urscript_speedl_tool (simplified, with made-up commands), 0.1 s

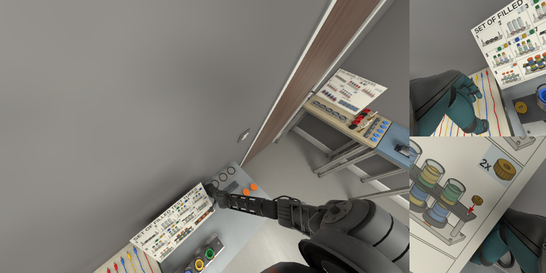R 31 1042 212, 0 100 0, -60 0 80, 25, tips 15 26 124, 24 66 125, 6 66 125, -10 40 66. L -186 867 -289, 1 100 1, 81 0 -59, 45, tips 15 -16 125, 24 -75 126, 6 -77 125, -10 -40 66. Base. Camera 1057, 0 83 56, 100 0 0

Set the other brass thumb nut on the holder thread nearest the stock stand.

right: speedl(in_tool([0.000, 0.000, 0.000, 0.00, 0.00, 0.00]), a=5)
right: rq_move(208)
right: set_thumb([0.004, -0.013, 0.001])
right: set_index([0.000, -0.016, 0.000])
right: set_middle([0.000, 0.000, 0.000])
right: set_ring([0.000, 0.000, 0.000])
left: speedl(in_tool([0.150, 0.032, 0.111, -0.01, -0.02, -0.55]), a=5)
left: rq_move(148)
left: set_thumb([0.000, 0.000, 0.000])
left: set_index([0.001, 0.010, 0.000])
left: set_middle([0.000, 0.015, 0.000])
left: set_ring([0.000, 0.000, 0.000])
set_base([0.000, 0.000, 0.00])
